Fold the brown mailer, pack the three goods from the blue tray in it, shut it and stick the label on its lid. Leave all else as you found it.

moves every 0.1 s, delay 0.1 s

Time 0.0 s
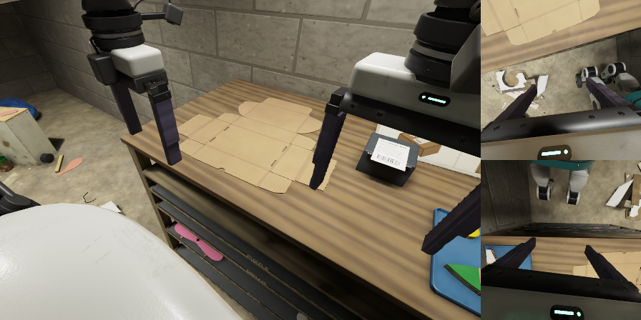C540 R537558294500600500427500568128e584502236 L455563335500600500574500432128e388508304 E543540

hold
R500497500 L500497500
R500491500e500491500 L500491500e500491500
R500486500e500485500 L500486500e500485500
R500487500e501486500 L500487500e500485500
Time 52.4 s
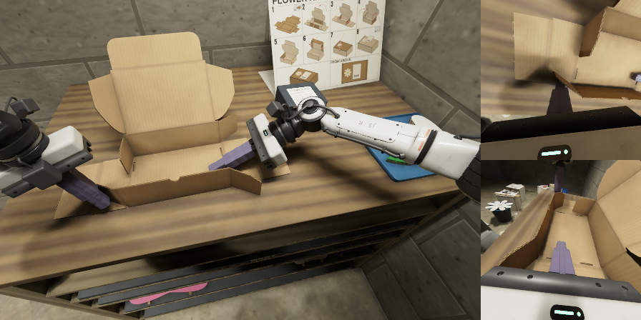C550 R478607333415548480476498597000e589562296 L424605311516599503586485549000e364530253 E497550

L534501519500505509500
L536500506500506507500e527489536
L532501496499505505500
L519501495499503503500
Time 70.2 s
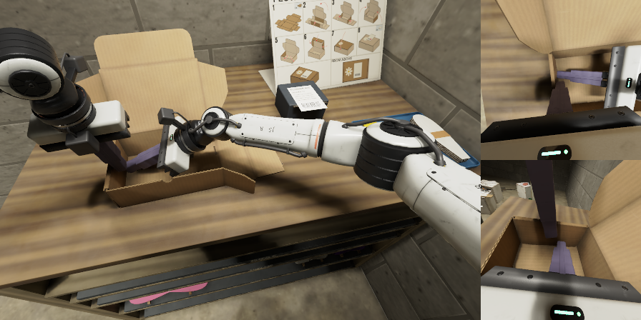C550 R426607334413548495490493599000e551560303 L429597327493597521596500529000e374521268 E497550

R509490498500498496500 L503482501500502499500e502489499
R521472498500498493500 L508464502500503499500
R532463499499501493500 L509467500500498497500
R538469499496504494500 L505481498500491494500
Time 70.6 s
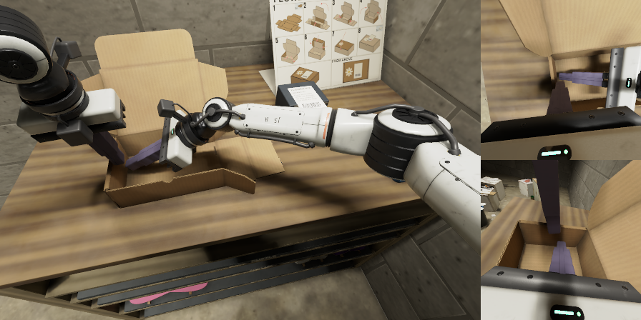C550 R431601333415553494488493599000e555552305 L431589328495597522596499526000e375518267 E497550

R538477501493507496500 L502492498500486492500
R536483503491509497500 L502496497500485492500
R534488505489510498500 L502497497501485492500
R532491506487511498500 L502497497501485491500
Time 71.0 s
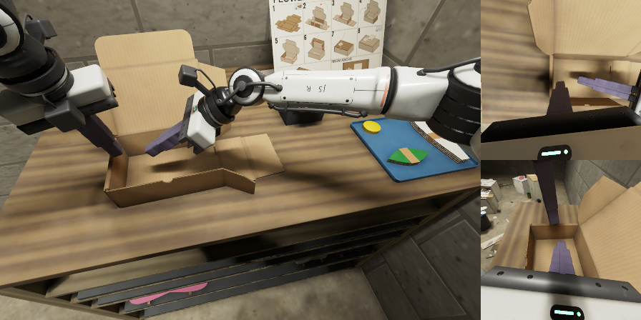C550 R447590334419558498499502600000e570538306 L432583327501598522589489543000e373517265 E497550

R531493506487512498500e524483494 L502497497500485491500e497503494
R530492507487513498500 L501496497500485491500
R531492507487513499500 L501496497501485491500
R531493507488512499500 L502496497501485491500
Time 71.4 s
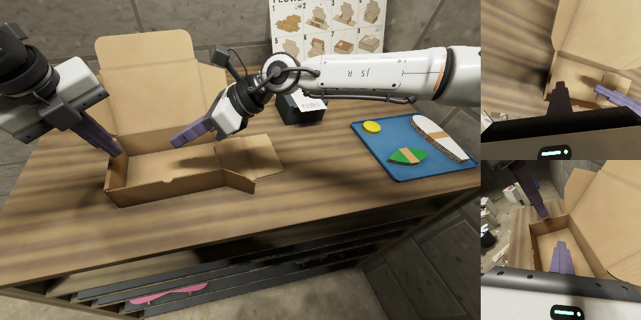C550 R460586336420560501515519597000e582531303 L433582325508597523577479561000e370519260 E497550

R530495509488512498500 L502497497500485491500
R528497510487513498500 L502497498500485491500
R524500513488513499500 L503500498499485491500
R523503516489513499500 L504502499498485491500
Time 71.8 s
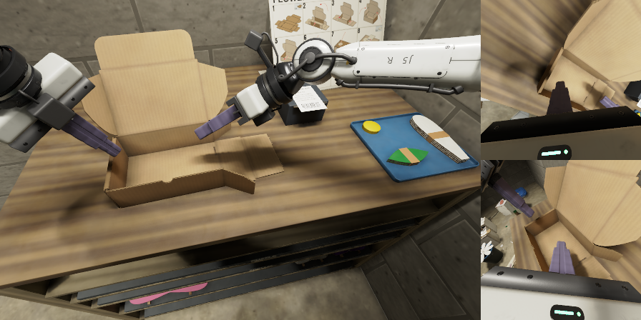C550 R473584340422562505535536586000e591526299 L434580324516595527557469576000e367521255 E497550

R523506517489514499500 L505505502497486491500e499500497
R522506516489514500500 L507508503496486491500
R522505517488513500500 L508509503496486491500
R522505517488513499500 L508510503496486491500
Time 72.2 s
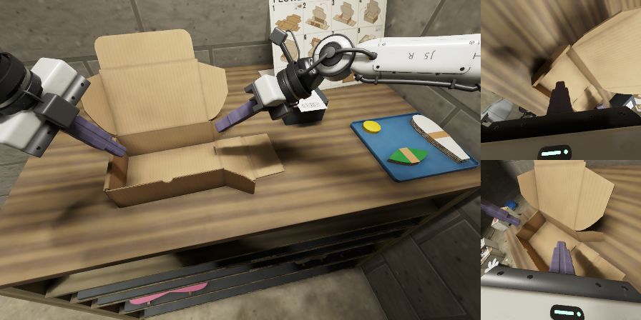C550 R485585348424564511554552567000e595525297 L436582324523593528530466589000e366522254 E497550

R521505517489514499500 L507510504496486491500
R520506518489514499500 L507510504496486490500
R516508521490514500500e497495501 L508510503496486490500
R510509524491515500500 L508510504495486491500
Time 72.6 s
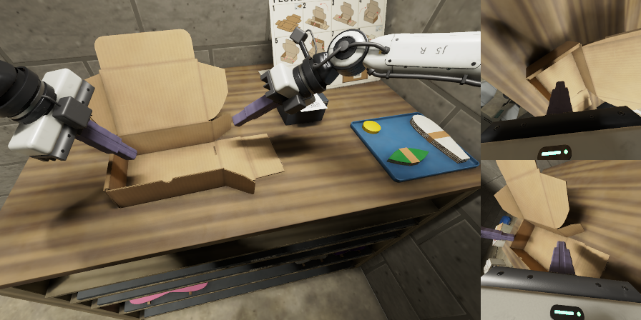C550 R494587355427567515566561544000e597524296 L440586326530591528505469595000e366524254 E497550

R507510526492516500500 L508511504495486491500
R505511527492516500500 L509513504496487490500
R503512528492516500500 L511522505497489491500
R499512528493516500500 L514531505496491492500
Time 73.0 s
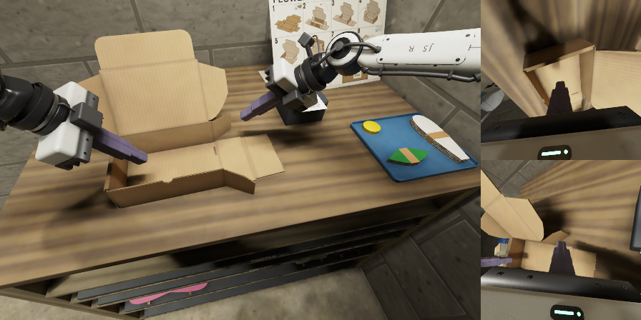C550 R498592367432569522573566518000e592523298 L444591328537588529480477595000e366527255 E497550

R490515530494516501500 L514533505497493493500
R478516531495516503500 L511530504498495495500
R466517520496512504500 L506524502e504505508
R460516507498507505500 L502517500
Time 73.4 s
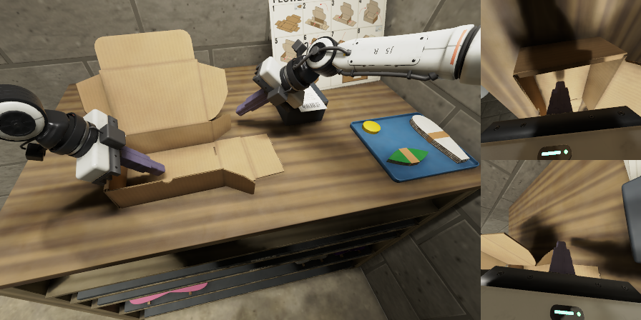C550 R493598380436571531573569493000e580526303 L449605330543586529467485593000e368532259 E497550

R473510500499503504500 L500513500
R490504500500501502500 L499516499
L499517499
hold
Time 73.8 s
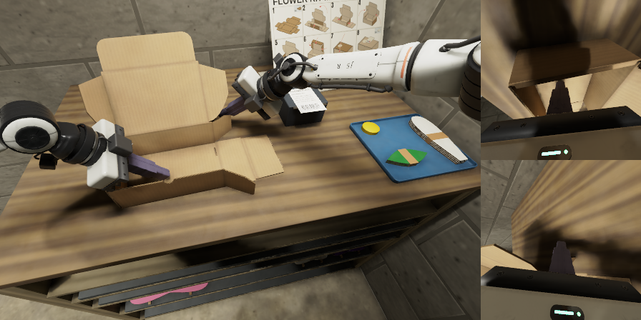C550 R482603382435568533568572487000e571530307 L450609331544585531467484593000e368534261 E497550

hold
hold
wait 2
R500502502
R499503503
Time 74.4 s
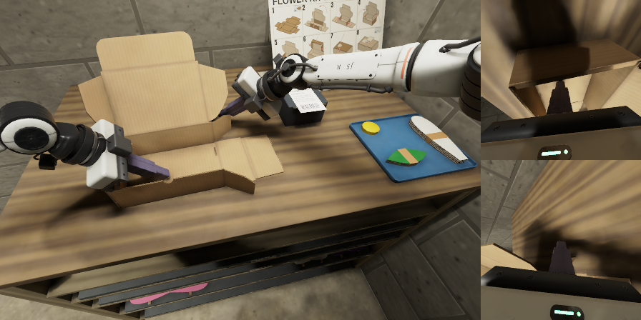C550 R482603382434568533568572487000e571530307 L450609331544584531467483593000e368534260 E497550

R499503503
hold
hold
R507502484499499500500
R515503465497498501500
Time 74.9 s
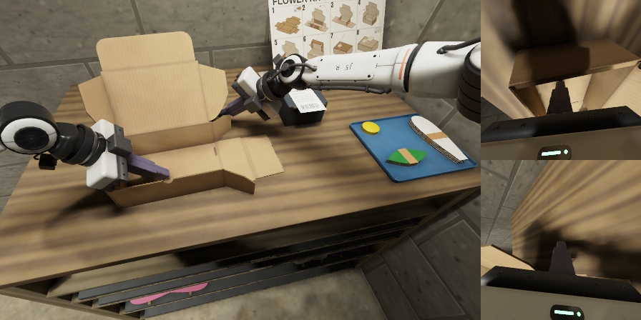C550 R482604382434568533568572487000e571531307 L450609331544584531467484593000e368534260 E497550

R516504455495497503500
R509505454494496505500 L499517499
R498506456493496507500
R487504460492495508500
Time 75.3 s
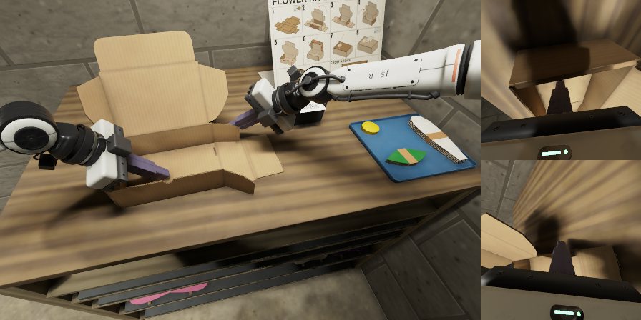C550 R488603368431567529566574486000e586526302 L450609331544584531467483593000e368534260 E497550

R474502470494496507500 L499517499
R463501482496498506500
R460501496
R465501507
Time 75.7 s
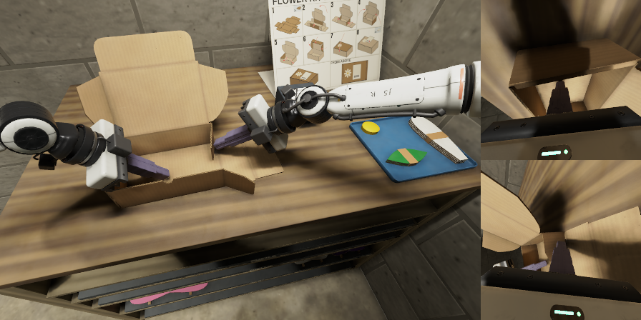C550 R478604352422560519557580482000e587531302 L450609331544584531467483593000e368534260 E497550

R479501507
R496500503
R518495495499498499500
R534487490498496497500
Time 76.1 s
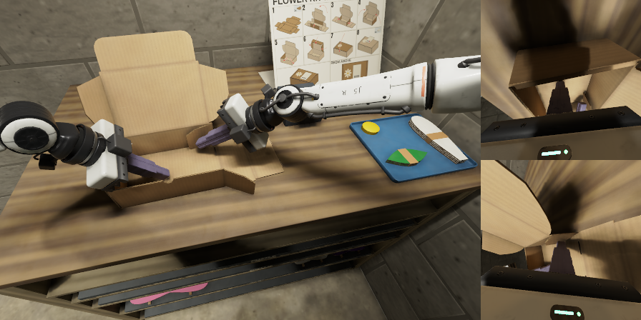C550 R469604353422560518557580482000e579531305 L450609331544584531467484593000e368534260 E497550

R537480487497495492500
R533475485496494487500
R526476479496494485500
R523481473496494484500
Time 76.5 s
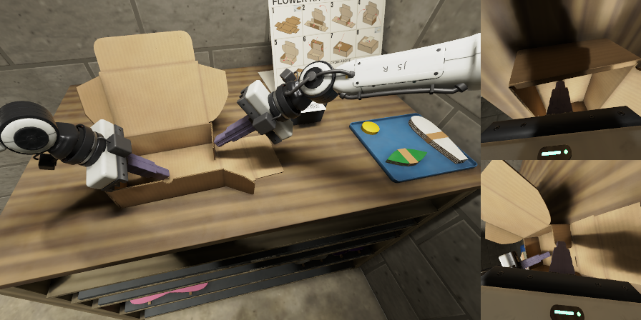C550 R483595347428569511567573484000e588519300 L450609331544584531467483593000e368534260 E497550

R520485467496494484500
R516488463495494484500
R512494459495495483500
R508500457495496484500
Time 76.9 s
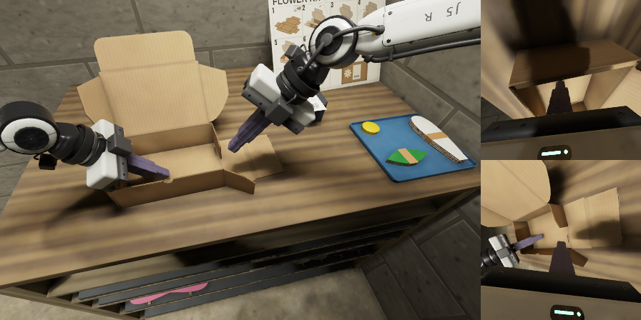C550 R492587332445584501583555487000e586500294 L450609331544584531467483593000e368534260 E497550

R504508459495496485500e473473490
R502517465496496486500e468481495
R501529480497497488500
R502537497497498490500e473512516
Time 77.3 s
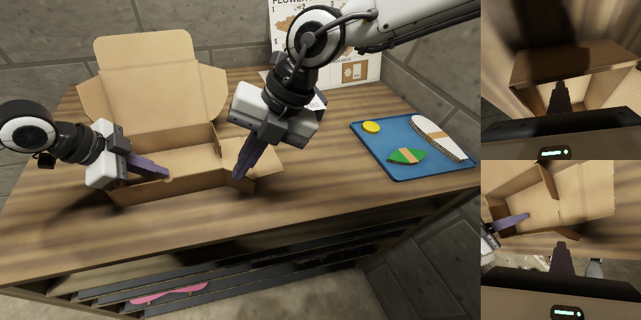C550 R494589314466594494594534489000e575488289 L450608331544584531467483593000e368533260 E497550

R505533514499499493500e488523519
R509523527501499495500e502528518
R505513536503498497500e505528516
R498507539503497498500e496524513
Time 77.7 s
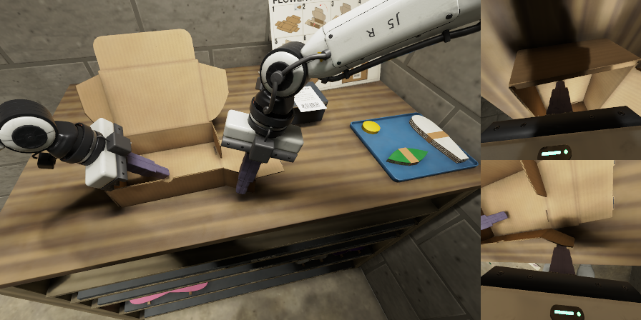C550 R497602317477597492597522491000e569496297 L450608331544584531467484593000e368533260 E497550

R485504535503496499500e483518511
R473502529502495499500e474516510
R465501516502495500500
R462501503502495501500
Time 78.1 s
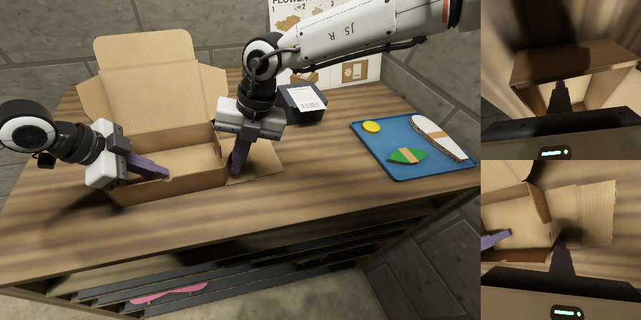C550 R491604332480598494598520498000e563505302 L450608331544584531467483593000e368533260 E497550

R466501491502495501500
R473502483501495501500
R485501488501497501500
R498500499501499500500
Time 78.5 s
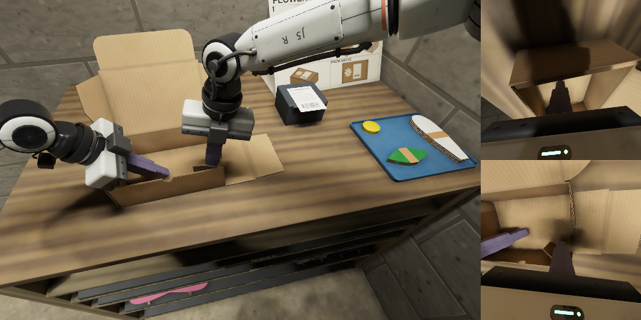C550 R477604328480598495598520507000e552507303 L450608331544584531467484593000e368533260 E497550

R516497513500497499500
R532493523500495498500
R542493524502494495500
R546496521503493492500
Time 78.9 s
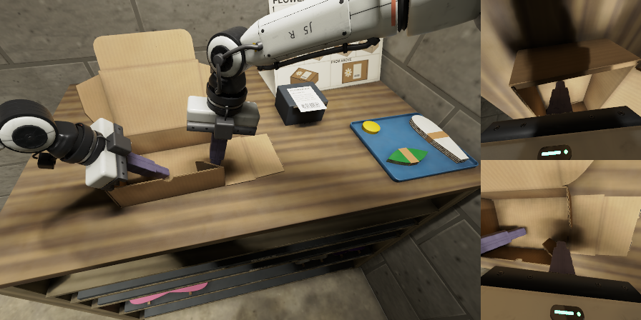C550 R483602332482598495598519511000e556507303 L450608331544584531467484593000e368533260 E497550

R545500522501492492500
R544503524500493493500
R543505525499493494500
R542506525499493495500e516513503
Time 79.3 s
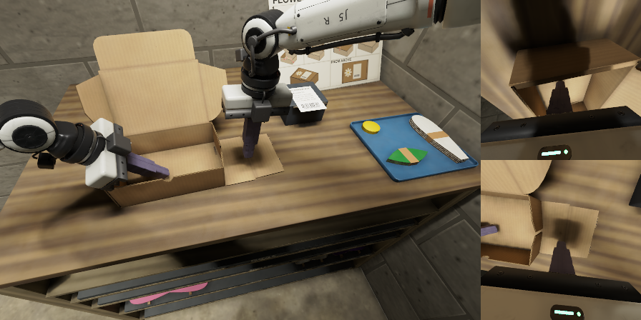C550 R503601342493600497597508523000e564506303 L450608331544584531467483593000e368533260 E497550

R543506525499494495500e515514503
R540505523499494495500
R524504515
hold
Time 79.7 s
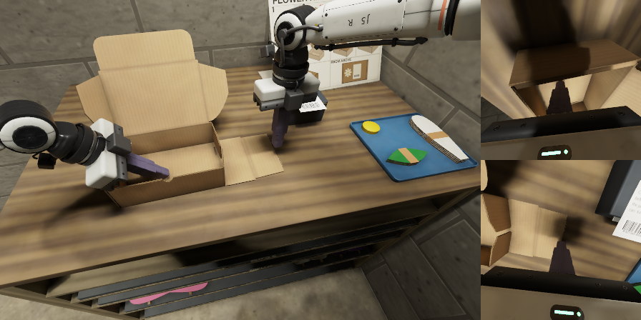C550 R522602352500600495594502533000e570512304 L450609331544584531467483593000e368534260 E497550

hold
R499501502
R500503502
R501512503
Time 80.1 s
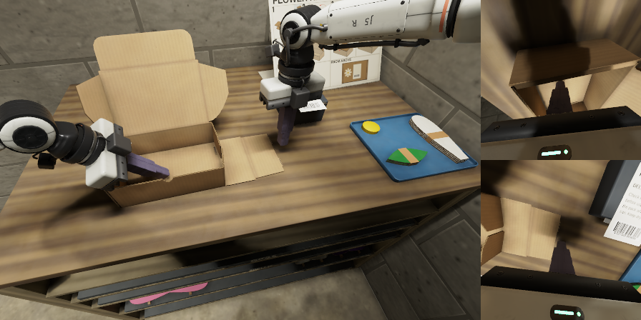C550 R524603353501600495594501533000e571513304 L450609331544584531467483593000e368534260 E497550

R501521503
R500520502
R499514501
R496507500e501506501
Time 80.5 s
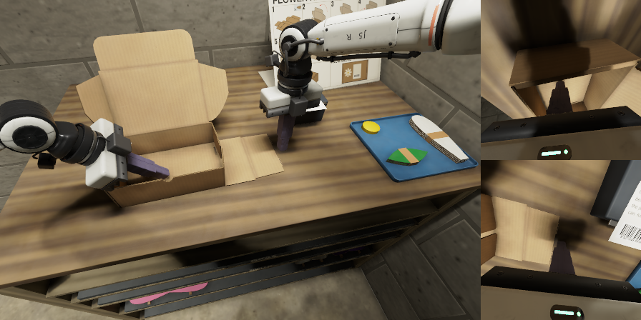C550 R524609353501600495594501533000e570516305 L450609331544584531467484593000e368534260 E497550

R493503499e500507502
R491502499e498504501
R491501500501500500500e498500500
R492496501507500502500
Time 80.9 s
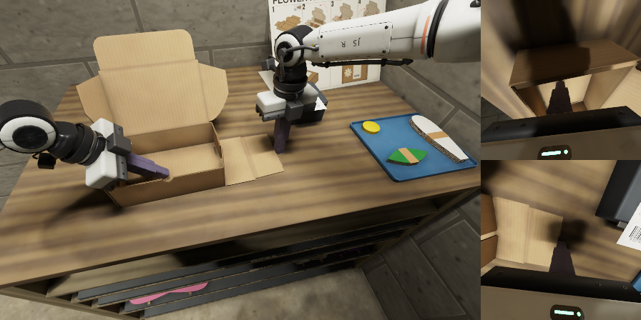C550 R522610353501600495594500533000e570518305 L450608331544584531467483593000e368534260 E497550

R491490501514499504500
R490487500517500506500
R489488498517501507500e523481487
R488490497516501507500e522490489
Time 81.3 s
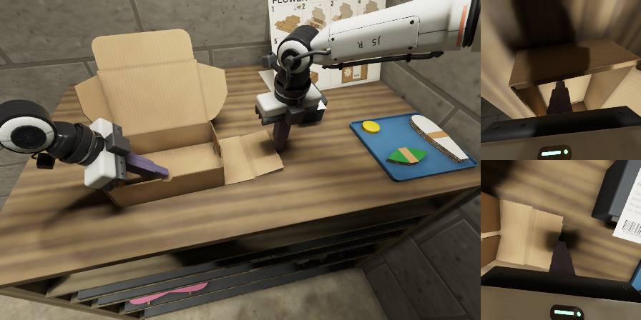C550 R521607353499599514595496532000e576511302 L449608331544584531467483593000e367534260 E497550

R486491497514502508500e520497492
R485492496510505508500e515502495
R484493494505506509500e510503497
R484495492497504511500
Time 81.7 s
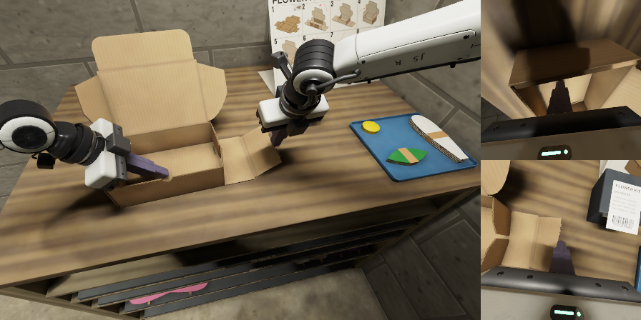C550 R518602352493592538597497525000e584507298 L449608331544585531467483593000e367533260 E497550

R484497489490501513500
R484502488487498514500
R484504491487496514500
R484499496487495513500
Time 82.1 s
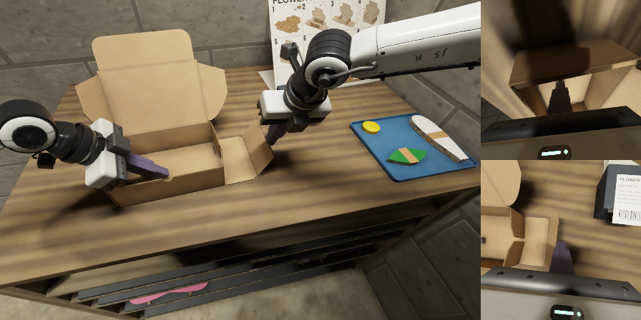C550 R513599349478593530596516521000e590510296 L450608331544584531467483593000e368533260 E497550

R482494496488494510500
R477487496493496504500
R472481495497498497500
R469480494501500490500
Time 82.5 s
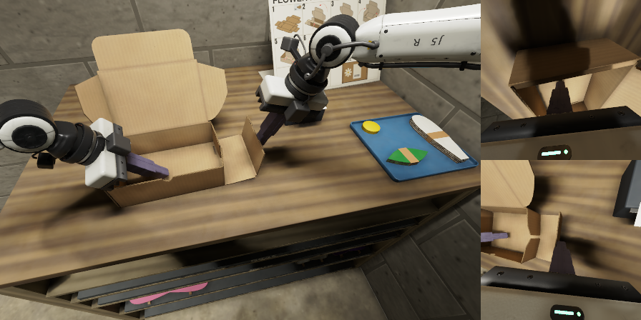C550 R506595347465593514592532524000e591516298 L449608331544585531467483593000e367533260 E497550

R467482493504500486500
R465488493504500486500
R463493493504500487500e440479502
R461498492503500489500e441487500
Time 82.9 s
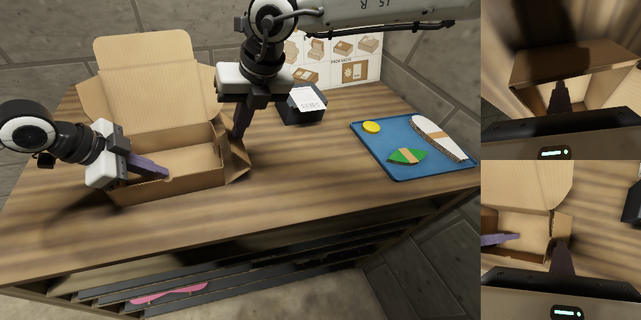C550 R492587343482597517596514525000e571506301 L450608331544584531467483593000e368533260 E497550

R462503491503500492500
R467511489502500495500
R474518488502500497500
R486528492502500496500
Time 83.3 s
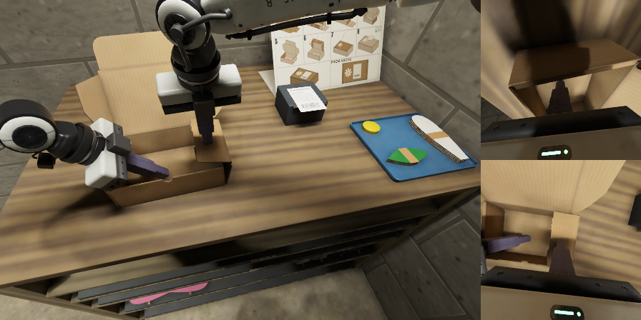C550 R476588338495598521597499525000e548503301 L450608331544584531467483593000e368533260 E497550

R497534498501500495500
R504534501501500496500
R508531504501500497500
R512525505500500497500
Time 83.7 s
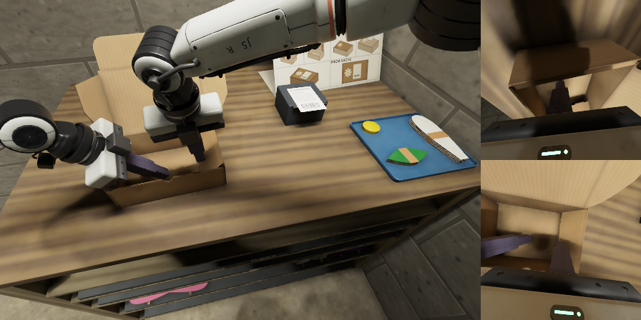C550 R473600336502597524597492525000e539507301 L450608331544584531467483593000e368533260 E497550

R514517505500500497500
R516513505
R515511505
R511511505
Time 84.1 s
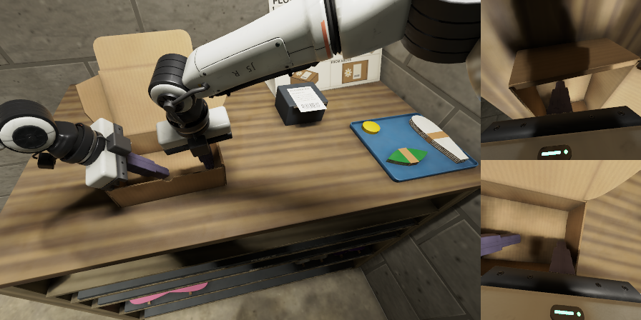C550 R478606337505597525596489525000e540510302 L450608331544584531467483593000e368534260 E497550

R507512504
R506512503
R505511503
R504511503
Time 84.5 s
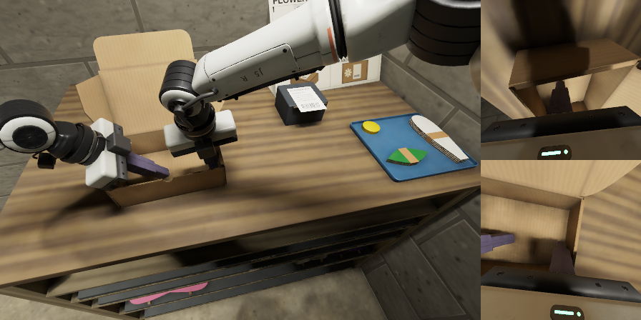C550 R479609338504597525596489525000e541511303 L450608331544584531467483593000e368534260 E497550

hold
hold
L505502503497501498500
L511489508497501495500
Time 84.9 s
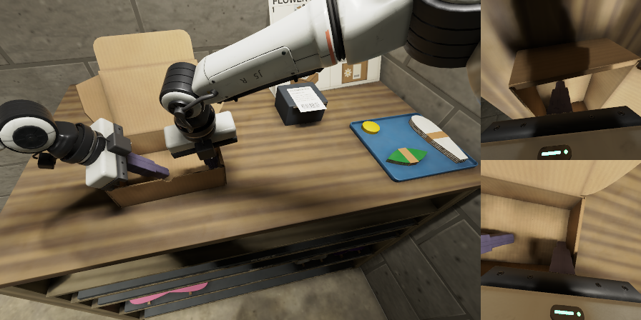C550 R479609338504597525596489525000e541511303 L450608331544584531467484593000e368534260 E497550

L522485515500501490500e507499511
R504509503 L528490518501501486500
L529497518503501484500
L527501517504500484500
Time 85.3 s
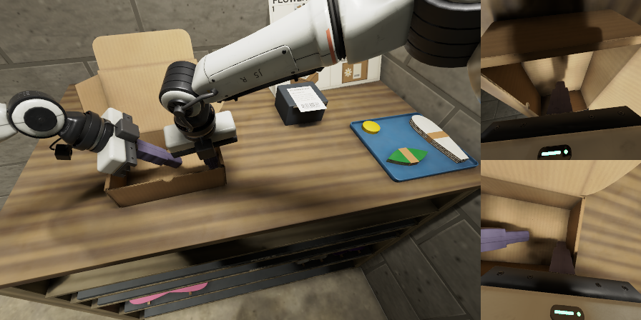C550 R479609337505597524596489525000e541511303 L460604337558576529466490594000e370534264 E497550

L525502517505499485500
L524503516505499485500
L524504515505499486500
L523505514504499489500
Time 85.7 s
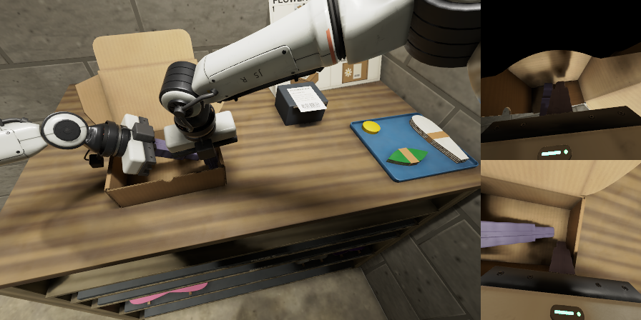C550 R479609337505597524596489525000e541511303 L471605344574559534463492593000e373544267 E497550

R504509503 L520505510503499493500
L515504506
L508505503
R503509502500500499500 L505507501
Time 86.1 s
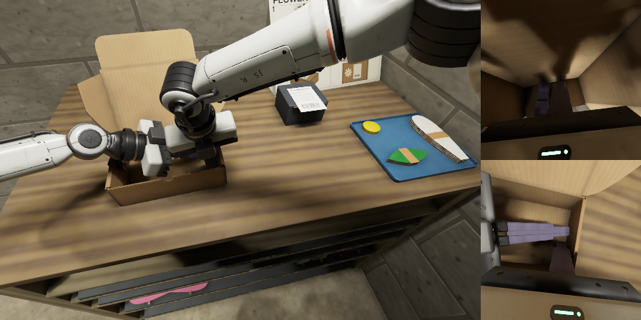C550 R480609337505597525596489525000e541511303 L479606347578551537462491592000e376551270 E497550

L504508501
R501506501 L503508501
R496493501500499501500
R490477502499499503500
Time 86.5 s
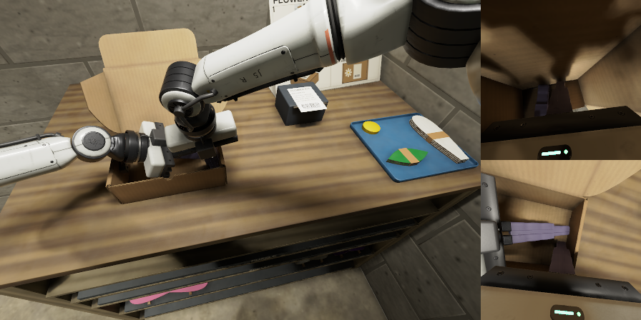C550 R480609337506597524596488525000e541511303 L479607348578550538461491592000e377553270 E497550

R491464506499500505500
R497461508499500506500
R502466509498500506500
R506473509498500505500
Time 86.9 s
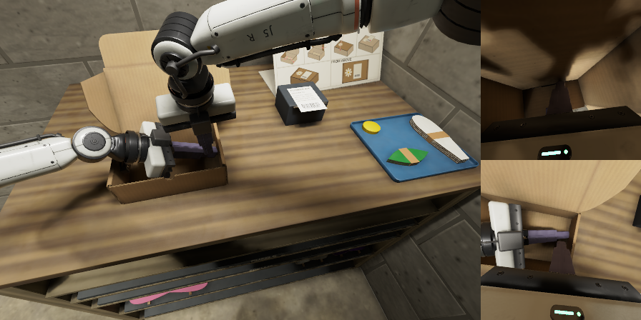C550 R477594340498597523597496526000e545506301 L479607348578549538461491592000e377553270 E497550

R513484508499500503500
R517494506e517493498
R512507504
R503515502
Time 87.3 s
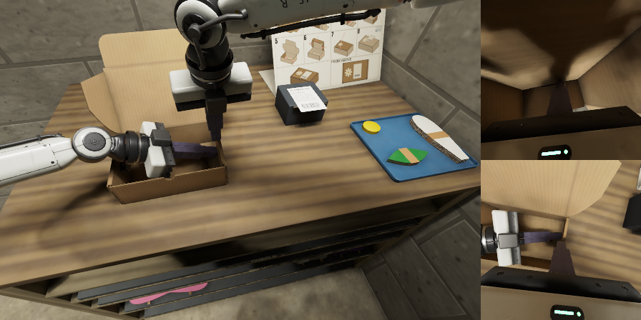C550 R483588343494597522597500526000e553503301 L479607348578549538461491592000e377553270 E497550

R500516500
R500516500
R500521500
R500524500
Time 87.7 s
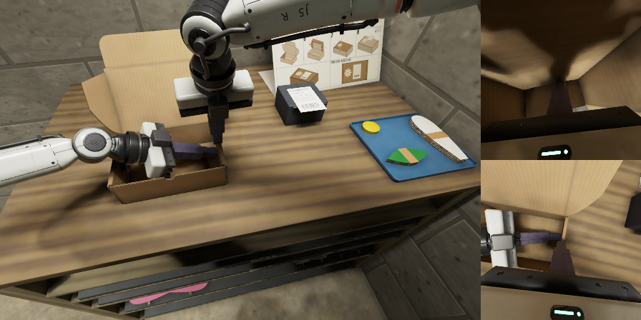C550 R483591343494597523597500526000e554504302 L479608348578549538461491592000e377553271 E497550

R501524500
hold
R501524500 L500508500
hold
R501521500498500499510
R504504501
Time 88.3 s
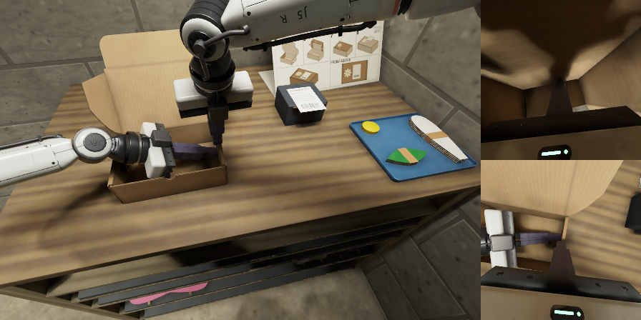C550 R482591343494597523597500526000e553505302 L479608348578549538462491592000e377554271 E497550

R510487502499500500540 L501508500
R527479505501500500540
R542480506501501500540
R550489508501501499540
